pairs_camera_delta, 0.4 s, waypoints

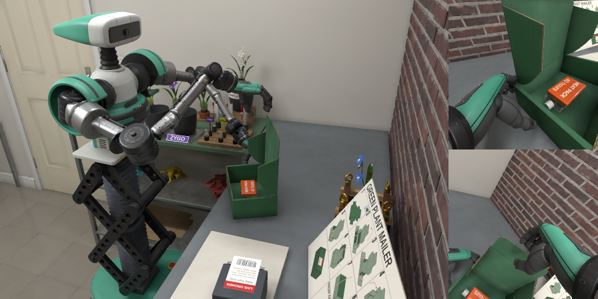R 119 -138 1288, 35 80 48, 91 -41 1, 37, tips 15 21 124, 21 73 125, 4 72 125, -13 73 122, -27 75 110. L 131 88 1489, -1 99 -13, -93 4 37, 82, tips 15 2 124, 22 -95 125, 4 -96 125, -12 -96 122, -27 -94 107. Base. Camera 1650, -4 -89 -45

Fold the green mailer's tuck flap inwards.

R: position x=+19 y=+5 z=+4 rotation rx=-0.1 ry=-0.5 rz=+0.9 grip=+1 thumb thumb_x=+0 thumb_y=-1 thumb_z=+0 index index_x=+0 index_y=+0 index_z=+0 middle middle_x=+0 middle_y=+0 middle_z=+0 little little_x=+0 little_y=+0 little_z=+0 | L: position x=-6 y=+1 z=-1 rotation rx=+0.0 ry=+0.2 rz=+0.1 thumb thumb_x=+0 thumb_y=+0 thumb_z=+0 index index_x=-1 index_y=-1 index_z=+0 middle middle_x=+0 middle_y=+0 middle_z=+0 ring ring_x=+0 ring_y=+0 ring_z=+0 little little_x=-1 little_y=-3 little_z=-2 | base forward=+0 left=+0 turn_left=+0.0
